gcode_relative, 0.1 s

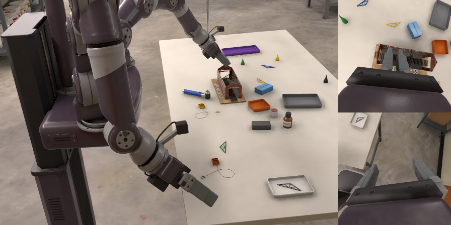R 302 -435 1060, 67 5 -74, 41 -85 32, 94. L 493 616 920, 65 5 -76, 8 -100 0, 15. Base. Camera 272 -1141 1660, -3 87 -49, 100 0 -6

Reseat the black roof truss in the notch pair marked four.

T2 G91 G1 X0.8 Y-16.8 Z0.2
